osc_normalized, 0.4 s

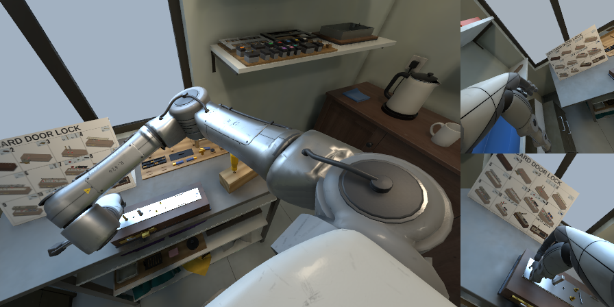R 550 78 91, 14 4 -99, 96 -24 13, 0, tips 18 42 122, 19 60 124, 7 47 73, -11 45 65. L 405 513 466, 0 0 -100, -100 0 0, 104, tips 9 10 133, 25 -112 135, 7 -113 135, -11 -113 131. Base. Head -39 46. Camera 117 -48 663, 54 -44 -72, -63 -78 0

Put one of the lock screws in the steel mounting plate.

[-0.002, 0.003, -0.012, 0.000, 0.000, 0.000, 1.00, 0.000, 0.000, 0.000, 0.000, 0.000, 0.000, 0.000, 0.000, 0.000, 0.000, 0.000, 0.000, 0.000, 0.002, -0.001, 0.000, 0.000, 0.000, -1.00, 0.000, 0.000, 0.000, 0.000, 0.000, 0.000, 0.000, 0.000, 0.000, 0.000, 0.000, 0.000, 0.000, 0.000, 0.000, 0.000, 0.000]
